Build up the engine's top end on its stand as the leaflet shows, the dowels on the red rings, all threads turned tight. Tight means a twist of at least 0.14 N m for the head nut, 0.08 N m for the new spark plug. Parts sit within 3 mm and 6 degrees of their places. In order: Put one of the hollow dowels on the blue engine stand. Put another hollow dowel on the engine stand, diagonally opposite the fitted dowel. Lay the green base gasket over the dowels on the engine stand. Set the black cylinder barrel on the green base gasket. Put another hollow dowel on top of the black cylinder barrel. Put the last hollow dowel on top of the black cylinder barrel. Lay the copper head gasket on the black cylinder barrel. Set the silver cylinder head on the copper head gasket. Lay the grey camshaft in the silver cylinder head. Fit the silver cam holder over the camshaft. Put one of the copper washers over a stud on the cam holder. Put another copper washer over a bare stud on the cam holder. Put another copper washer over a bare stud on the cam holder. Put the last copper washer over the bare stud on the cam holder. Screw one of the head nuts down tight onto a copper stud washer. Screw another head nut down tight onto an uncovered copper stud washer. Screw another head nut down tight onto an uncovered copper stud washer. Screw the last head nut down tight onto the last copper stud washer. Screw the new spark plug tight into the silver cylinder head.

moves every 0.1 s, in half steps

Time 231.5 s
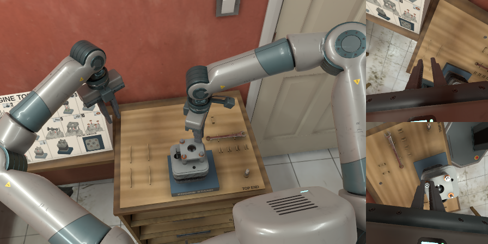C553 R502699378500600500458500409012e583604372 L430686392500600500577500564022e384640324

R501498498500656500500e468444457
R501498498500656500500
R501498498500654500500
R501498498500654500500
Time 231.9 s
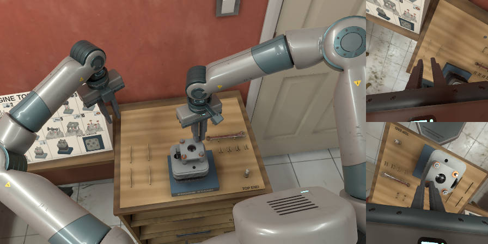C553 R502699378500600500405500469012e578595365 L430686392500600500577500564022e384639324

R503498497500654500500e452446442
R503498497500656500500
R503498497500656500500
R503498497500656500500
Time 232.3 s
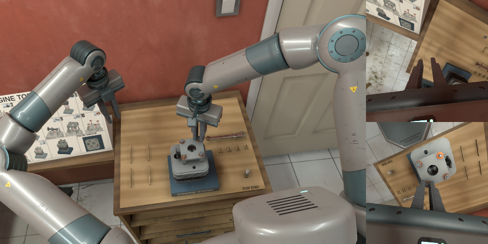C553 R502699378500600500408500539012e572586356 L430686392500600500577500564022e384640324

R503498497500656500500
R503498497500656500500
R503498497500654500500
R504498498500646500500
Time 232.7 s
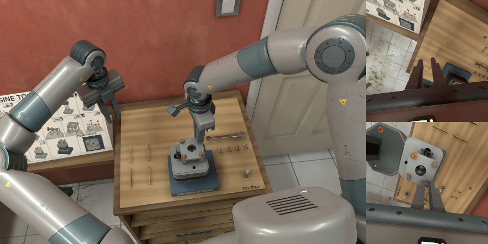C553 R502699378499600500476500597012e562580345 L430686392500600500577500564022e384640324

R503498500500608500500
R504498498500566500500
hold
hold
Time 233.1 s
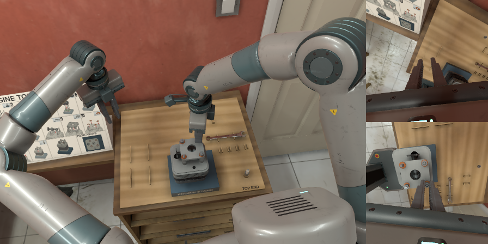C553 R502699378499600500514500599012e556577338 L430686392500600500577500564022e384639324

hold
hold
R503498497500500500510
R503498497500498500508
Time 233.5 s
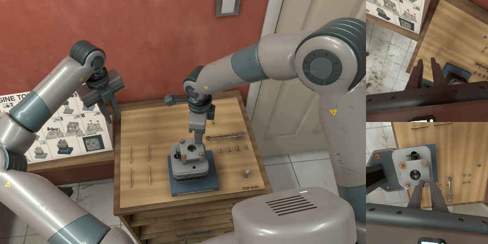C553 R502699378500600500515500599022e556577338 L430686392500600500577500564022e384639324

hold
R501498498
R501498498500492500500
R501498498500456500500e532518543
